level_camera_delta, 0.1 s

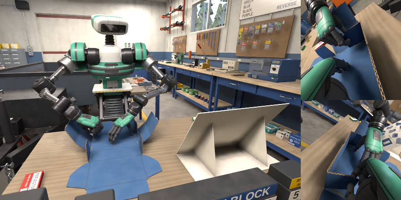R -284 413 764, 6 98 17, 98 -9 18, 0, tips 18 38 105, 19 54 107, 6 45 62, -10 43 56, -22 42 51. L -153 437 779, -2 100 -2, 86 3 51, 96, tips 16 11 122, 21 -106 124, 4 -107 125, -12 -107 122, -28 -103 103. Base. Camera 1252, 0 29 96, 100 0 0

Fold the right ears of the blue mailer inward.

R501504497500500500501t500507498i501494497m500499501r500500500l500500500 L501513503503501498491t499496501i500500500m502506502r499500500l500499499 B500500500
